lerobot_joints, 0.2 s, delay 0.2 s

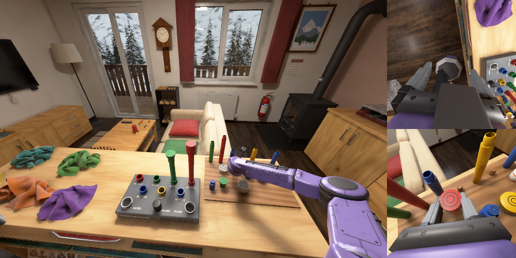R joints 77 62 80 94 3 75 77, 626 -440 90, 61 -49 -62, -63 -78 0, 44. L joints 167 94 41 110 -13 -160 137, 381 464 331, 0 0 -100, 72 -69 0, 94. Torso joints 774. Base. Camera 137 -24 711, 81 -22 -54, -26 -97 0
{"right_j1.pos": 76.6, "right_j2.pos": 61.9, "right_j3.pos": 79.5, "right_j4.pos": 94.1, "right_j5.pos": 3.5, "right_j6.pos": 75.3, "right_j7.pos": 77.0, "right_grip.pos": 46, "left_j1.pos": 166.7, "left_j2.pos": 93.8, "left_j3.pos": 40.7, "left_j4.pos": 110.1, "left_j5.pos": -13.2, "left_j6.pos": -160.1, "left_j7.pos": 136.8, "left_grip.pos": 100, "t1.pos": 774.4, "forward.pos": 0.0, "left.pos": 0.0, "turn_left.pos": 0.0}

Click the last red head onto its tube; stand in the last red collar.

{"right_j1.pos": 85.0, "right_j2.pos": 63.4, "right_j3.pos": 84.7, "right_j4.pos": 102.7, "right_j5.pos": 9.4, "right_j6.pos": 82.5, "right_j7.pos": 62.1, "right_grip.pos": 36, "left_j1.pos": 166.7, "left_j2.pos": 93.9, "left_j3.pos": 40.6, "left_j4.pos": 110.2, "left_j5.pos": -13.5, "left_j6.pos": -159.9, "left_j7.pos": 136.7, "left_grip.pos": 100, "t1.pos": 775.5, "forward.pos": 0.0, "left.pos": 0.0, "turn_left.pos": 0.0}
